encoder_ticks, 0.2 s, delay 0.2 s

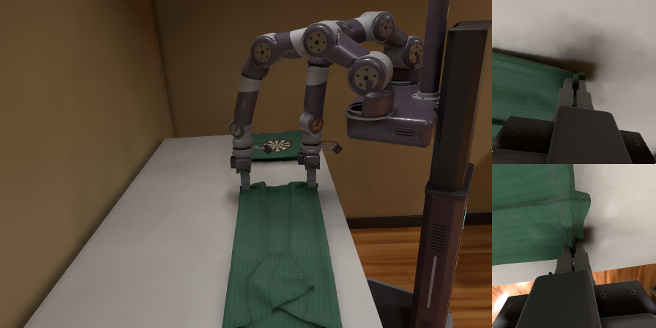R joints -57 54 27 89 -1 9 28, 268 124 50, 1 1 -100, 50 -87 0, 8. L joints 7 55 31 76 -1 18 25, 469 240 49, 0 1 -100, 50 -86 0, 8. Torso joints 828. Base. Camera -235 1206 657, 53 -74 -40, -83 -55 -8
1404,2664,2356,3061,2035,2152,2363,8,2125,2675,2399,2908,2036,2257,2327,8,828,0,0,2048

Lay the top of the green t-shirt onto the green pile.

1409,2626,2355,3088,2034,2165,2358,0,2121,2643,2396,2928,2037,2273,2330,6,828,0,0,2048
